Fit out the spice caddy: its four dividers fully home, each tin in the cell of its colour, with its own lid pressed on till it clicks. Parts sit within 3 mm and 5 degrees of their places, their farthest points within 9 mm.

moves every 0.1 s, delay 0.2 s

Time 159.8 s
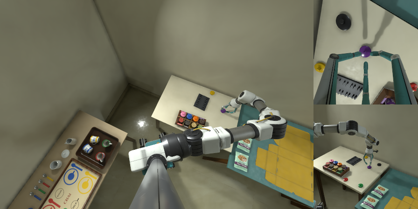C569 R665771344500600499451499413033t500477700i520512700m480512699e636643278

hold
R497506499t500503500i497498500m502499500
R497512498t500505500i495497500m504498500
R497516498t500505500m504498500
R498514499t500505500i495497500m504498500
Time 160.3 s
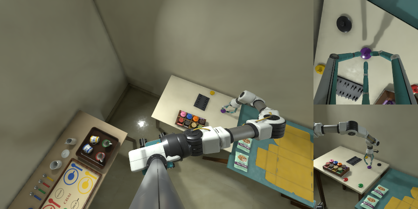C569 R666772344500600500450500413032t500478700i519511700m480512699e636643278

R498510499t500505500i496497500m503498500
R498506499t500505500i495497500m503497500
Rt500505500i495497500m503498500
R499500499t500505500i495497500m504498500
R499500499t500501500i495497500m504498500
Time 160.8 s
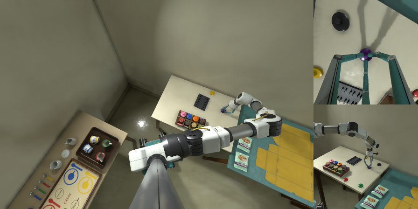C569 R665778344500600500450500413016t500486700i512507700m486509699e635646281

R498499498t500503499i496497498m503498499
R492491496t500509496i491494495m509495496
R485481492500501500500t500514494i485491493m516492493
R471472486500503500500t500515494i483490492m517490492
R458468479500505500500t500513496
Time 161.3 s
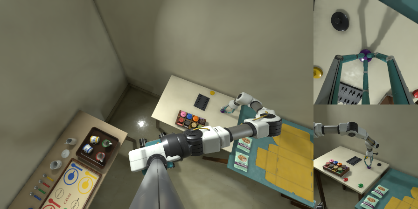C569 R665778344500600500450500413009t500490699i508505699m488506699e636646281

R448470475500506500500m516489493
R444472473500507500500e497467477
R443474472499507500500e496471479
R443475472499507501500
R443476472499506501500
